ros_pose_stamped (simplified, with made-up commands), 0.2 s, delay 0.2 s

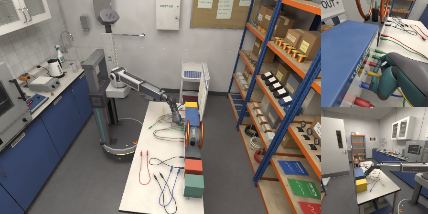R 722 -492 32, 51 12 -85, -10 -97 -20, 0, tips 16 37 104, 22 56 103, 7 32 71, -8 29 64, -17 31 57. Base. Camera 598 -1783 1152, -5 81 -59, 100 6 1
pose: {position: {x: 0.7221, y: -0.4924, z: 0.0325}, orientation: {x: -0.959, y: 0.077, z: -0.260, w: 0.085}}
gripper: {position: 0.0000}
thumb: {thumb_x: 0.0155, thumb_y: 0.0368, thumb_z: 0.1042}
index: {index_x: 0.0218, index_y: 0.0564, index_z: 0.1025}
middle: {middle_x: 0.0071, middle_y: 0.0321, middle_z: 0.0706}
ring: {ring_x: -0.0079, ring_y: 0.0288, ring_z: 0.0644}
little: {little_x: -0.0173, little_y: 0.0308, little_z: 0.0569}
base: {forward: 0.0000, left: 0.0000, turn_left: 0.000}

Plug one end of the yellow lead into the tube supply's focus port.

pose: {position: {x: 0.7221, y: -0.4921, z: 0.0313}, orientation: {x: -0.959, y: 0.076, z: -0.259, w: 0.087}}
gripper: {position: 0.0002}
thumb: {thumb_x: 0.0155, thumb_y: 0.0344, thumb_z: 0.1042}
index: {index_x: 0.0191, index_y: 0.0589, index_z: 0.1037}
middle: {middle_x: 0.0071, middle_y: 0.0322, middle_z: 0.0705}
ring: {ring_x: -0.0080, ring_y: 0.0288, ring_z: 0.0645}
little: {little_x: -0.0165, little_y: 0.0309, little_z: 0.0574}
